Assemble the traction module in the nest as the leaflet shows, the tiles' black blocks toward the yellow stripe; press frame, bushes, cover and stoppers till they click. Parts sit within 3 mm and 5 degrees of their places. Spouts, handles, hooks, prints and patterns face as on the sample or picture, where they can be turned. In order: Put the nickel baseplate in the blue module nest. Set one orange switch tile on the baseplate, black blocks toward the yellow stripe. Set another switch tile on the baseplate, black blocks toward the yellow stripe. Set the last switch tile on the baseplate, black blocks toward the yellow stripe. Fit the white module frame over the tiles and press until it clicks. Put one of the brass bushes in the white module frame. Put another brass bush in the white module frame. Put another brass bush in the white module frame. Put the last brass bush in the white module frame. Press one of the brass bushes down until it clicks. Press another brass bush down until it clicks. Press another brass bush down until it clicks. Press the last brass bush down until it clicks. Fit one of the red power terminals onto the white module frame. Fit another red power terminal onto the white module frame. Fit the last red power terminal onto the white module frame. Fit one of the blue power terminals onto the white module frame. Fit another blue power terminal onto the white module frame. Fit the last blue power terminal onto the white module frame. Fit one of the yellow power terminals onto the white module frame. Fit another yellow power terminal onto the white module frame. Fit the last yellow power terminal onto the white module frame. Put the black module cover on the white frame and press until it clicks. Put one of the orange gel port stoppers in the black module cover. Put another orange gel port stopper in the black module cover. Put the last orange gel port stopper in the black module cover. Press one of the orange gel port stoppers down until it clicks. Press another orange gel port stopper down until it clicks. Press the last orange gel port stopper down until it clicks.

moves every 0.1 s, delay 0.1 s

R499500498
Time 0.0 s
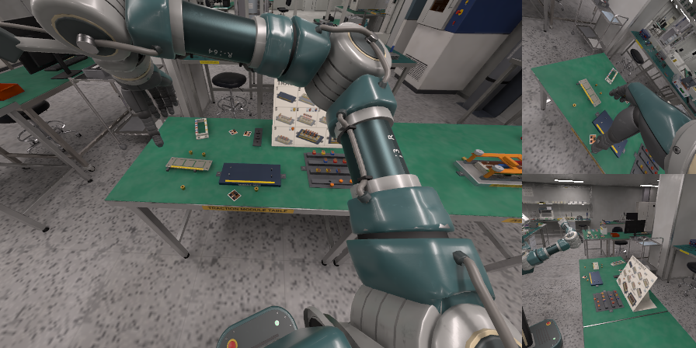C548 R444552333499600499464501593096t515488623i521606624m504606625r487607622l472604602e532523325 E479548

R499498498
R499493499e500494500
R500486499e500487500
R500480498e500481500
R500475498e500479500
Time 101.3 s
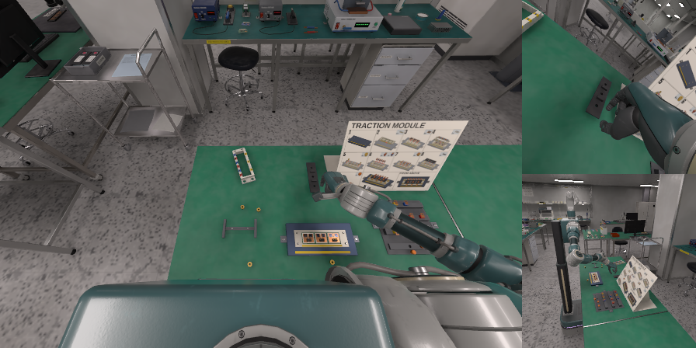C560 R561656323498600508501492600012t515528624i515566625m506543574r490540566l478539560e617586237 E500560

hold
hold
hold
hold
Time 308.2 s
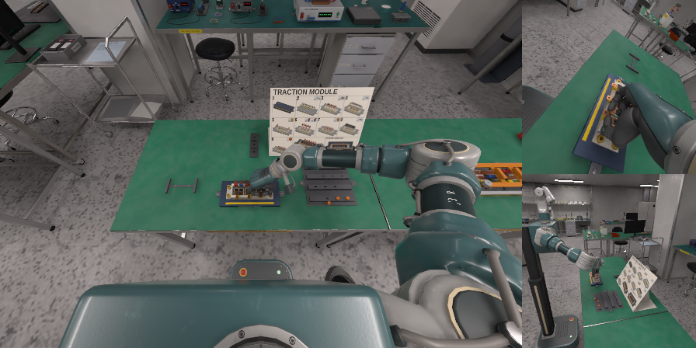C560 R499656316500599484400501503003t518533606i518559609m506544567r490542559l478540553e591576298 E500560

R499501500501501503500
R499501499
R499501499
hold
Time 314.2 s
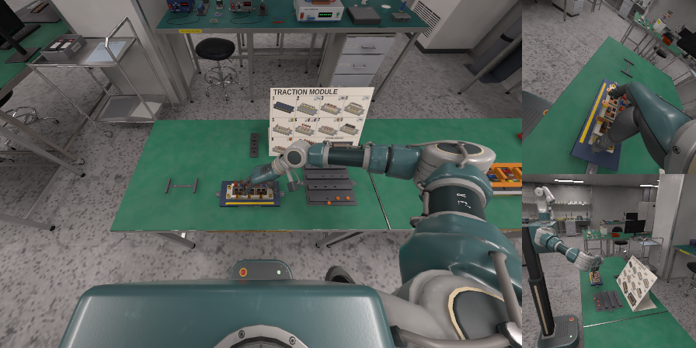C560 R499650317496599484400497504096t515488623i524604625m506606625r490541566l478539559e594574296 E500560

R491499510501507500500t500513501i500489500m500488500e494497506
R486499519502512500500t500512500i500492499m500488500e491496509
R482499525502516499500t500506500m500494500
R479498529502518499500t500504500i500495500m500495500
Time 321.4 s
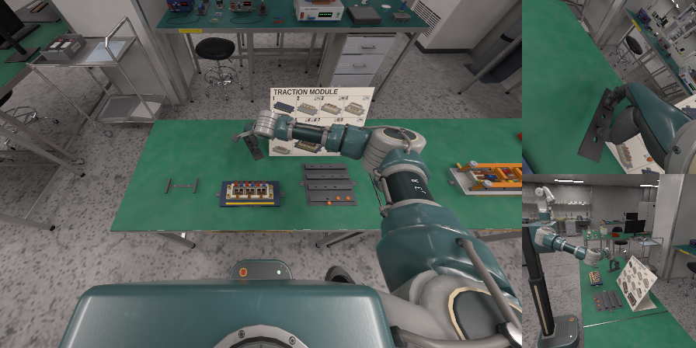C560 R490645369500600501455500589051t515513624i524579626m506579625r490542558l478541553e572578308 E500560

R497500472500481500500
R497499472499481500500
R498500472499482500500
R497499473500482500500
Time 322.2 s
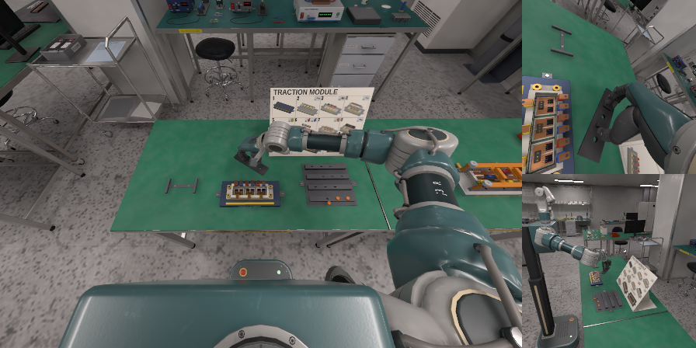C560 R489645348500600501417499556051t515513624i524579626m506579625r490542558l478541553e582574305 E500560

R498499478499485500500
R498499477499485500500
R497500477500485500500
R497501477500485500500
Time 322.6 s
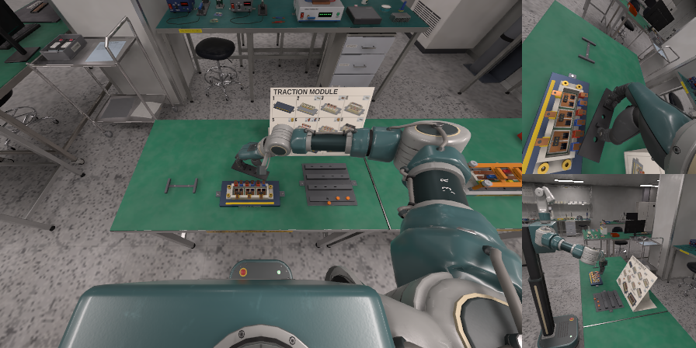C560 R488644339499600501407499537051t515513624i524579626m506579625r490542558l478541553e584570305 E500560

R498501478500486500500
R498501480500486500500
R498502480500487499500
R498504480500487499500
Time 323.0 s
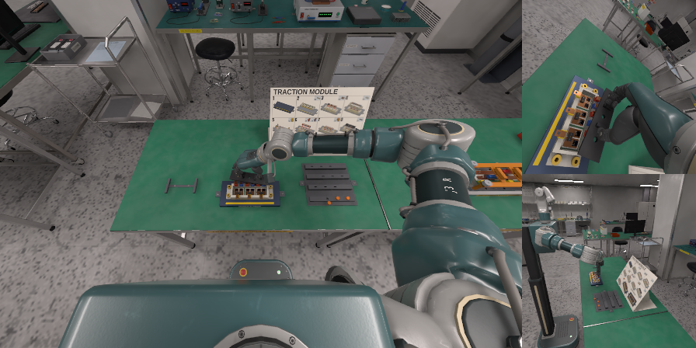C560 R488645331499600501401499517051t515513624i524579626m506579625r490542558l478541553e585569304 E500560

R498505481499488500500
R498508484499490500500
R498511488500493500500
R498510493500496500500
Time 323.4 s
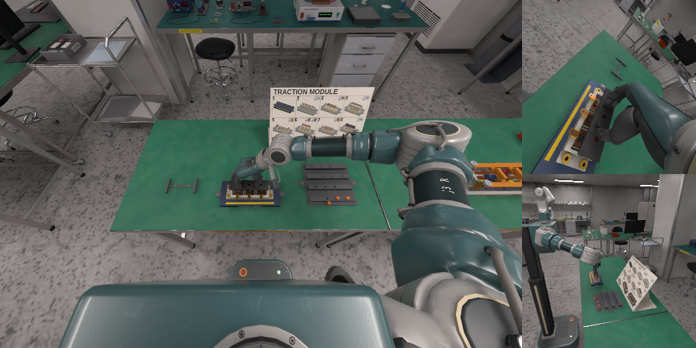C560 R487648324499600500400499501051t515513624i524579626m506579625r490542558l478541553e584570304 E500560

R499505497500498500500
hold
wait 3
Rt501507500r500501499
hold
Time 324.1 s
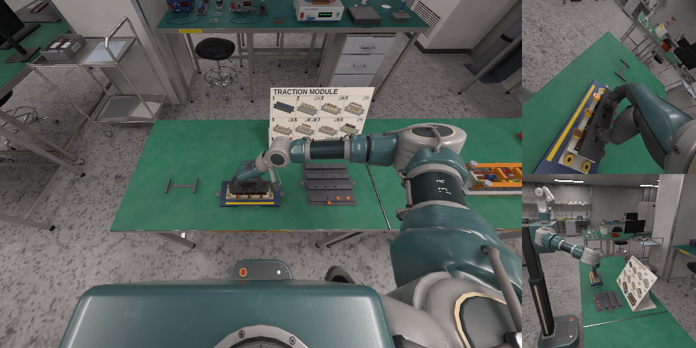C560 R487650323499600501400499499051t515513624i524579626m506579625r490542558l478541553e584572304 E500560

hold
R499502499499501500500
R500504499499502500500
R500506499499502501500e500502499
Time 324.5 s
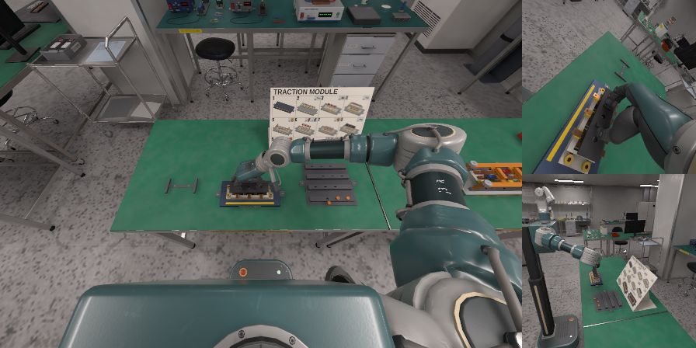C560 R487650323499600500400499499051t515513625i524579626m506579625r490542557l478541553e584572304 E500560

R500507499
R499508499500501500500
R498508499
R499507499
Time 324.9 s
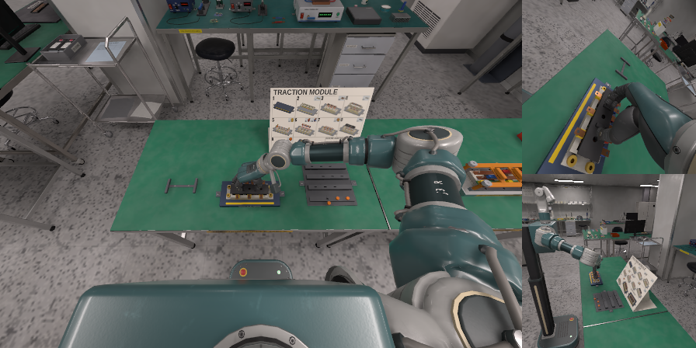C560 R487653323498600499400498501051t515513625i524579626m506579625r490542557l478541553e584573304 E500560

R499507498
R500506498
hold
hold
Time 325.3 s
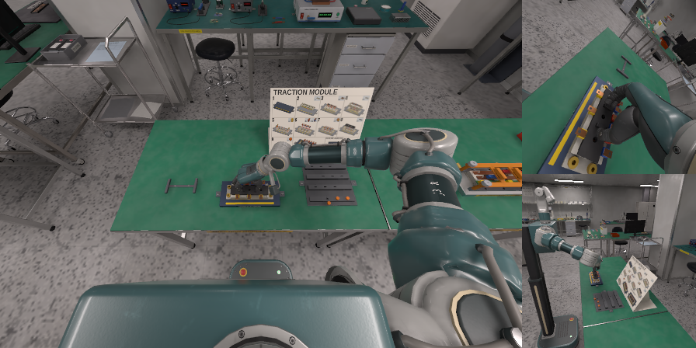C560 R487655323498600499400498502051t515513625i524578626m506578625r490542557l478541553e583574304 E500560

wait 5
R499502498
R499501498
R500500499
R500500499500499500500
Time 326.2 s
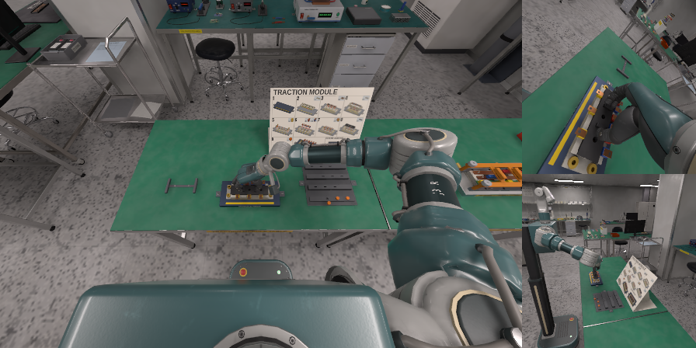C560 R487655323499600499400499502051t515513625i524578626m506578625r490542557l478541553e583574304 E500560

R499501500
R499501500
hold
R500502499
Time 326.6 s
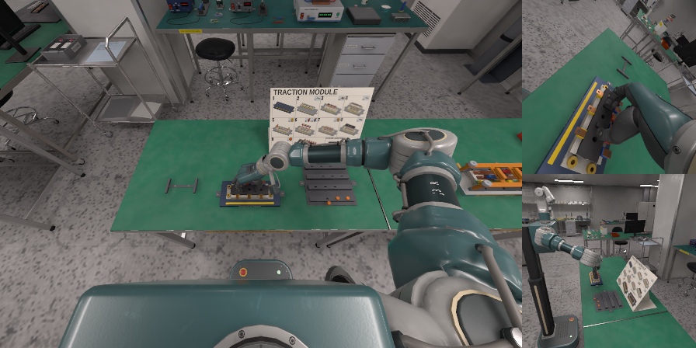C560 R487655324499600499400499501051t516513625i524578626m506578625r490542557l478541553e583574304 E500560

hold
R500503499
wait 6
Rt499508499m499498500
R500502499
R500500499501500500500
R500498499502500500500
R499497498503499501500
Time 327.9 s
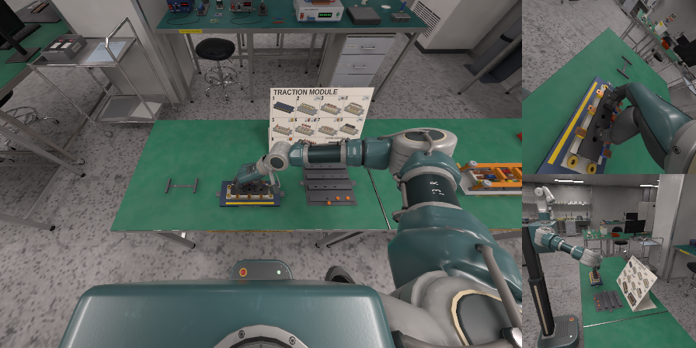C560 R488656324499600500400499501051t515513624i524579626m505579625r490542557l478541553e583574304 E500560

hold
R499498498
R499499499501500500500
hold
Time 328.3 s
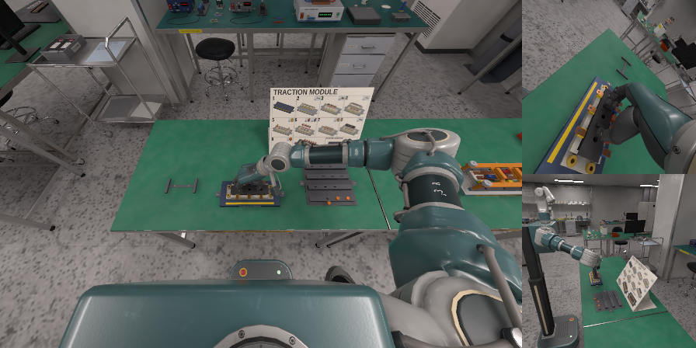C560 R488655323498600502400498500051t515513624i524579626m505579625r490542557l478541553e584574304 E500560

hold
hold
hold
hold
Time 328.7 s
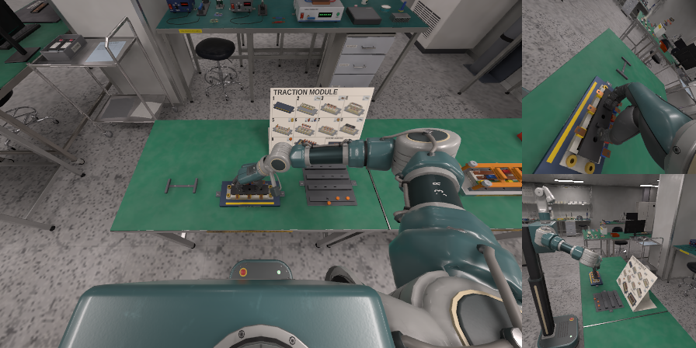C560 R488655323498600503400498500051t515513624i524579626m505579625r490542557l478541553e584574303 E500560

hold
hold
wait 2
R499499499501501500500
R499499498502501500500
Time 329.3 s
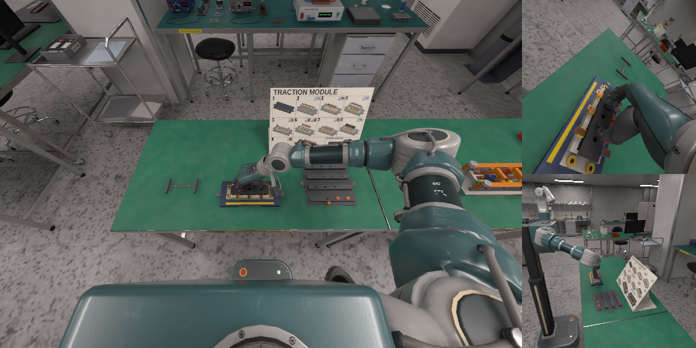C560 R488655323498600503400498500051t515513624i524579626m505579625r490542557l478541553e584574303 E500560

R499500498502501500500
R499501498502500500500
hold
R499502499
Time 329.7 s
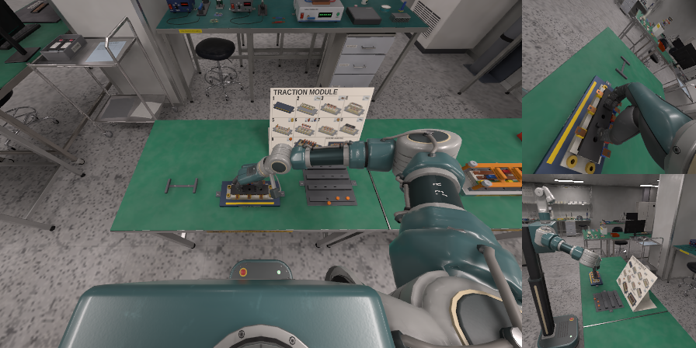C560 R488655323498600506400498500051t515513624i524579626m505579625r490542557l478541553e584575303 E500560

R499503499
hold
hold
hold
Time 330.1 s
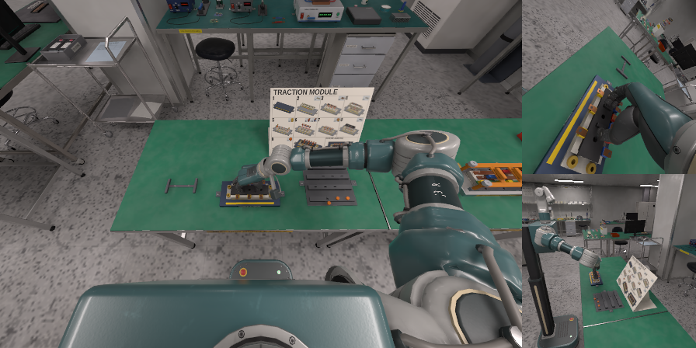C560 R488656323498600506400498500051t515513624i524579626m505579625r490542557l478541553e584575303 E500560

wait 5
Rt501512499i500494499m500495499
R499501499t502525496i499487498m500488498r500500501
R499504499t503540489i498480496m500481495
R499507498t504544486i498478495m500479494r500500499l500500499
R499510499t504545485i498477495m500479494l500501499
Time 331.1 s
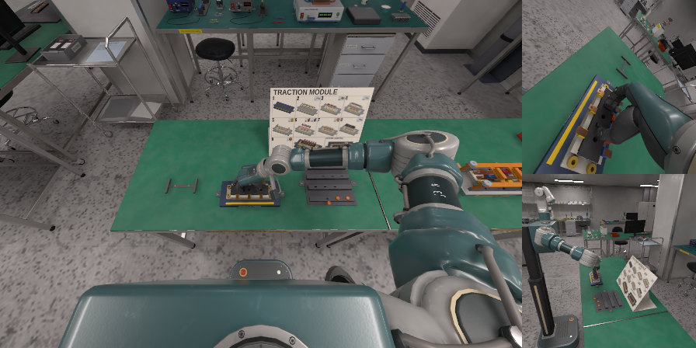C560 R487656324498600506400498500049t515514624i524577625m506578625r490542558l478541553e584575303 E500560

R499514499r500501498e497505500
R499517498m500478493l500501499e497506500
R500520498
R501520499
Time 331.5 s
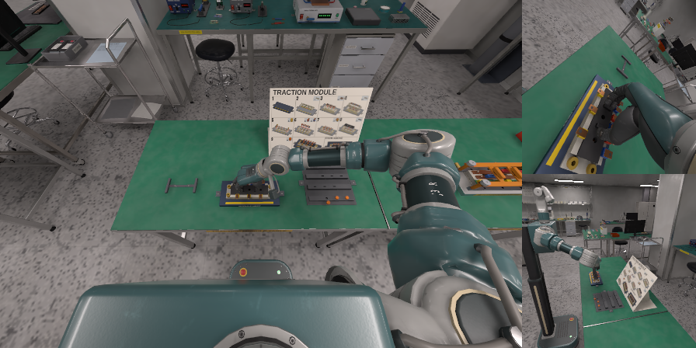C560 R486657325498600506400498501048t515513624i524576625m507576625r490543556l478542551e582575305 E500560

hold
hold
R502514498
R502509498
